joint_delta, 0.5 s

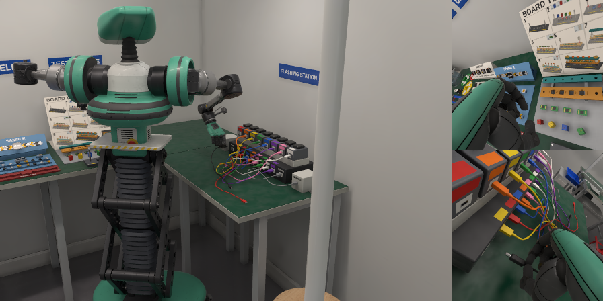R joints 81 35 -111 72 -93 98 3, 444 -297 53, 4 -5 -100, -79 -61 0, 0, tips 17 40 106, 19 54 108, 6 45 63, -11 43 56, -22 42 51. L joints 101 78 -105 130 -122 107 -56, 375 360 247, -1 1 -100, -25 -97 0, 8, tips 18 -31 107, 18 -64 108, 6 -44 75, -10 -40 66, -21 -39 59. Torso joints 345. Base. Camera -1654 -577 763, 94 11 -32, 12 -99 0

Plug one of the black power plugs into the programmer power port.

R473478496442490473471500t504521485i505480485m500500500r500500500l500500500 L500500500500500500500501t500500500i500500500m500500500r500500500l500500500
